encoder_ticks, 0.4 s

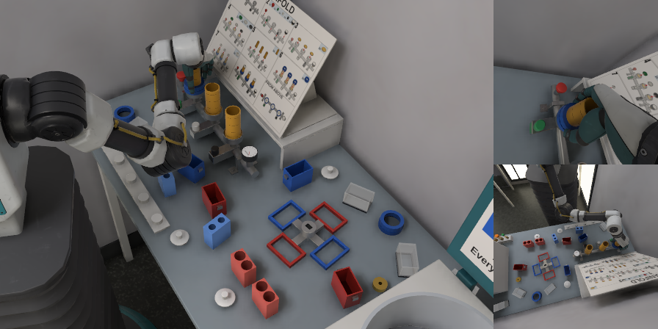R joints 18 31 86 22 -68 13, 526 -451 114, 0 0 -100, 97 -25 0, 53, tips 15 13 125, 21 81 125, 4 81 126, -12 75 122, -28 77 109. Torso joints 424. Base. Camera -772 -390 1186, 66 -11 -74, -16 -99 0
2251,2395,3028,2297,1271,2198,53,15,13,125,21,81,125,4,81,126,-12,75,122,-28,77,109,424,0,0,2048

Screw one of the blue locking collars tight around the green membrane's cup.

2353,2237,2895,1850,1100,2739,38,16,31,122,21,68,123,4,72,124,-12,73,122,-27,76,109,424,0,0,2048
